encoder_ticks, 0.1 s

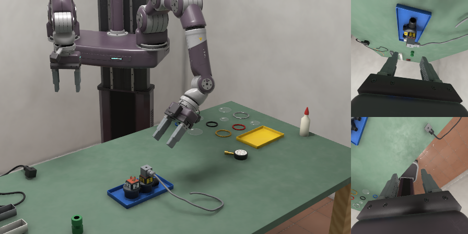R joints -27 32 9 97 0 42 -168, 437 -1 279, 0 -1 -100, 26 -96 1, 60. L joints 40 49 27 83 -96 -46 29, 509 360 164, 60 -43 -68, 58 82 -1, 59. Torso joints 847. Camera 1934 742 877, -89 -22 -39, -24 97 1
1746,2407,2156,3155,2042,2522,133,60,2504,2609,2356,2992,960,1528,2381,59,847

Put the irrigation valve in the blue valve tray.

1746,2407,2156,3155,2042,2521,133,60,2506,2606,2352,2995,953,1526,2388,59,847
